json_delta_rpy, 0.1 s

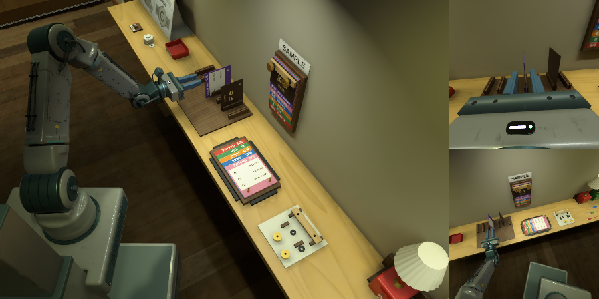R 601 -336 110, 48 -87 -9, -87 -49 0, 26. Base. Camera -407 -466 984, 61 2 -79, 1 -100 -1

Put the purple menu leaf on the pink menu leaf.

{"arm": {"position": {"x": 1.9, "y": -3.9, "z": -0.8}, "rotation": {"roll": 0.0, "pitch": -0.3, "yaw": 0.0}}}
